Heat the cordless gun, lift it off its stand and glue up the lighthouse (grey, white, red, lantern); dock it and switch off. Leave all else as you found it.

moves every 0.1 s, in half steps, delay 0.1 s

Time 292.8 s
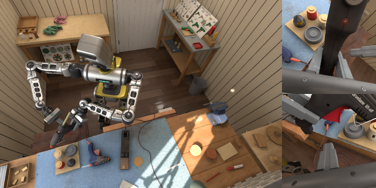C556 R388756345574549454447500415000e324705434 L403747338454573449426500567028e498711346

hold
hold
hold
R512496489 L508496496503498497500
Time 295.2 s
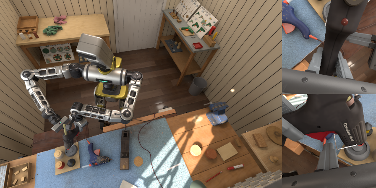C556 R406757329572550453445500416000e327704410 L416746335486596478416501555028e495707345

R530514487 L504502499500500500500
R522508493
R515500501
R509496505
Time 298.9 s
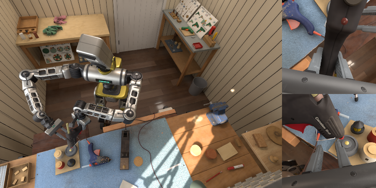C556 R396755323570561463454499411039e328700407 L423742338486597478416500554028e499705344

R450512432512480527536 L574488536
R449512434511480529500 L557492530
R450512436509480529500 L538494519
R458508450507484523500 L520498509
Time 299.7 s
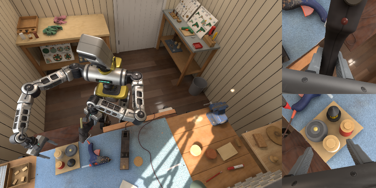C556 R379758302553584488478500402076e345698379 L439739345486597479416500554028e515706344

R500500500
R501502498
R505518498
R512536496e510508491
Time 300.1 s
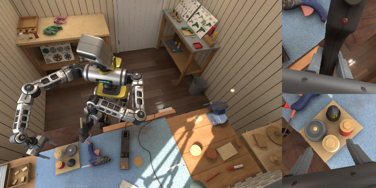C556 R379759301553584488478500403076e345698379 L439739345486597479416500554028e515706344

R515544494
R515546494
R512546496
R511542498
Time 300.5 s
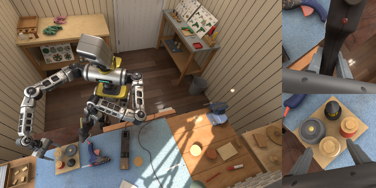C556 R382769300553584488478500403076e348701376 L439740345486597479416500554028e515705344

R509538499
R507532498
R504518499
hold
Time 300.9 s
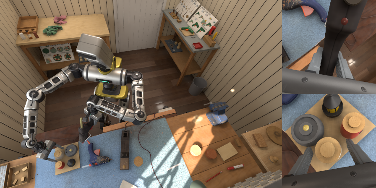C556 R384777300553584488478500403076e350706374 L439739345486597479416500554028e515705344

hold
R500500500500500500460
R500500500500500500460
R500500500500500500460
R500500500500500500490
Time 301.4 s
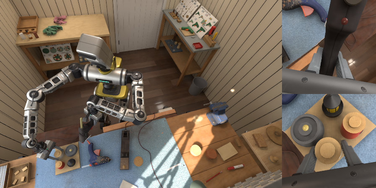C556 R384777300553584488478500403051e350706374 L439739345486597479416500554028e515705344

R500500500500500500490
R500500500500500500490
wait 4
R501484503
R507466505
R523452514
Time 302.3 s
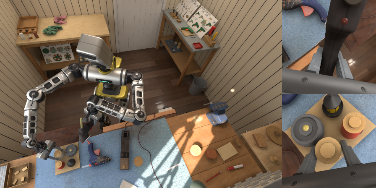C556 R385776300553584488478500403051e349706375 L439740345486597479416500554028e515705344

R541450527
R559466531
R566486529
R553500523500500500500e502482501
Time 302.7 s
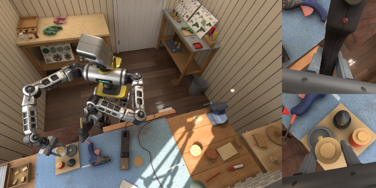C556 R393766305553584488477500403051e346699378 L439739345486597479416500554028e515705344

R535504514
R519504507
hold
hold
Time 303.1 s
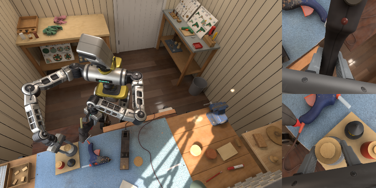C556 R402767308553584487477500403051e347696377 L439739345486597479416500554028e515706344

R500498500
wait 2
R499510502
R497522501
R498524499
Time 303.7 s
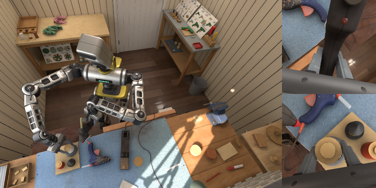C556 R402768308553584488477500403051e347697377 L439739345486597479416500554028e515705344

R500518500
R502516501
R500514500
hold
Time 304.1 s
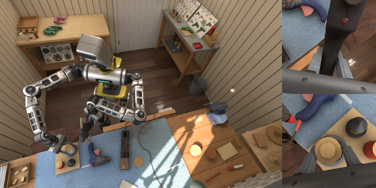C556 R402772308553584487477500403051e347699377 L439739345486597479416500554028e515705344

hold
hold
R499506502
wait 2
R499502502 L493494495
R499500502500500500525 L490492492
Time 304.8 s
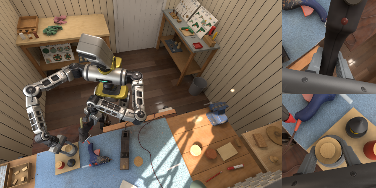C556 R402773308553584487477500403051e347700377 L439739345486597479416500554028e515706344

L491492495
hold
R500498500 L500498500497500501500
hold
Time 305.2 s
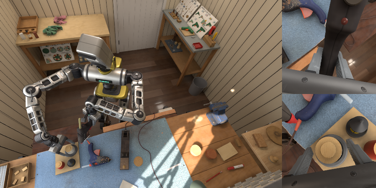C556 R402773308553584487477500403076e347700377 L437738344486597479416500554028e513705344

hold
R500496500
R496480501
R488462504
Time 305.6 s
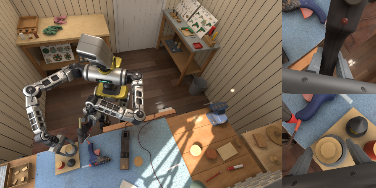C556 R402772308553584487477500403076e347699377 L437739344486597478416500554028e513705344

R481442506
R480432510499502497500 L497496501
R490438524496508488500 L492494497
R500450536493514478460e454490558 L484488490
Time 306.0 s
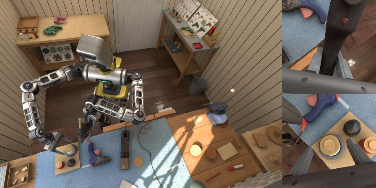C556 R398761309554583486477499403076e343694381 L437739344486597478416500554028e513705344

R505460542491518476460e454496565 L465476479497500501500
R508466545490520475460 L445468468
R507470547490520473462 L435468467496500501500
R507468547490518473500 L435474469
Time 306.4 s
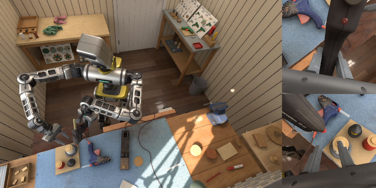C556 R399750320565570471462497408036e331695400 L428733339486597478416500554028e502700344

R509468548490518475500 L448488480499500502500
R508470545491518476500 L465500490502500501500
R507476536494516481500 L482502496
R504482525494510485500
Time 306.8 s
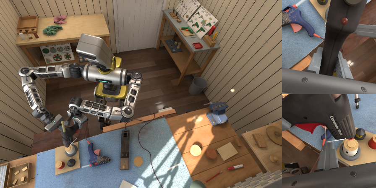C556 R401744329571556458450498413000e326698413 L418732335487597479416500554028e495699345

R502490513
hold
R500500500500500500500
hold
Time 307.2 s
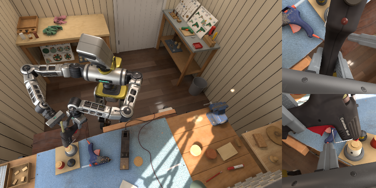C556 R401742332573550453446500416000e325700419 L417732335487597478416500554028e494699345

R503502499 L499500502
R515512493 L499506502
R529520483 L500514500
R538526477502502501500 L500516500497500501500
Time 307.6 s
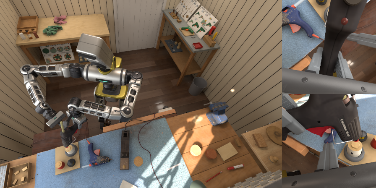C556 R403743331573550453446499416000e325699417 L417732335487597478416500554028e494699345

R540528476 L500514500
R536520481
R527512488e514488465 L500500500499500502500
R518504498
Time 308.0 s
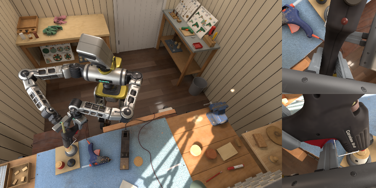C556 R411748326572551453445500417000e328698406 L417736335487597478416501554028e494701345

R511496506
R506494506
R504496506
R505496504
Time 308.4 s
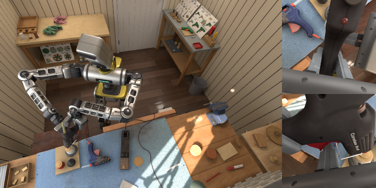C556 R413748326572551452445500417000e329696404 L418736335487597478416501554028e495701345

R507496505
R506494506
R506494506
R506494506
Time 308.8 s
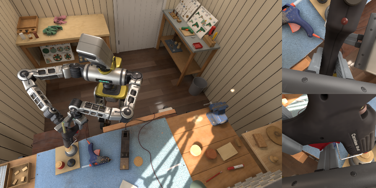C556 R413748326572551452445500417000e329696404 L418736335487597478416501554028e495701345

hold
R508494507
hold
R508494507
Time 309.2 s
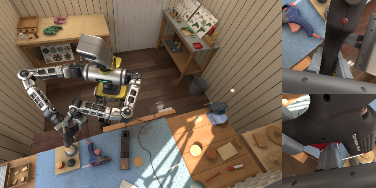C556 R413747327572551452444500417000e329695404 L418736336487597478416501554028e495701345

R508494507
R508494507
R507494509
R507492509
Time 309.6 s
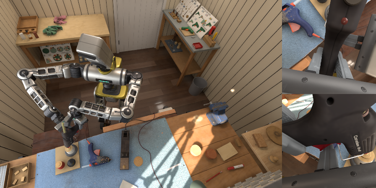C556 R414747327572551452444500417000e329694405 L418735336487597479416501554028e495701345

hold
R508492507
R508492507
R508492507
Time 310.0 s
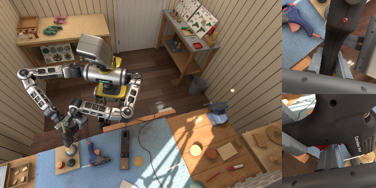C556 R414746328571551452444500417000e329694405 L418735336487597479416501554028e495701345

R507492509499498497500
hold
R508494507
hold
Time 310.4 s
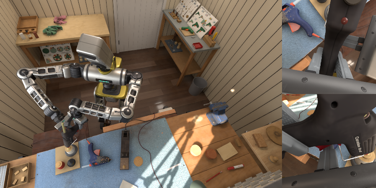C556 R414746328572550452444500417000e329694405 L418735336487597479416501554028e495701345

hold
R503504499
R496512494
R478502503
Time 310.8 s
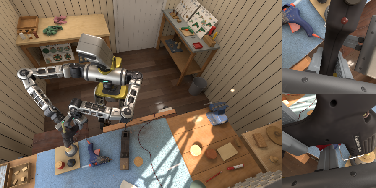C556 R414747327572550452445500417000e329696405 L418736335487597478416501554028e495701345

R459486513 L496496499
R446480509503498503500 L504484501
R443484493506496508540 L511470506
R454504456508496513540 L536470517
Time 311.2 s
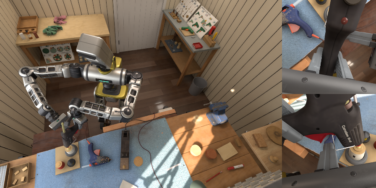C556 R404744329572552454446501416000e327698412 L418733336486596478416500554028e495700345

R466524427511494518540 L562476528e557478494
R473532414512494521531e537480411 L576484533e575466496
R473530412512494521500 L574488536
R471530414514496522500 L557492530
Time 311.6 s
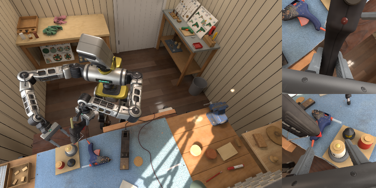C556 R396750310565567463450501413070e333695395 L433729343485596478416500554028e510695344

R469534413513496524500 L540496520e539492503
R469532413511496523500 L520498509e522486503
R469530419509498522500
R475526436508500520500
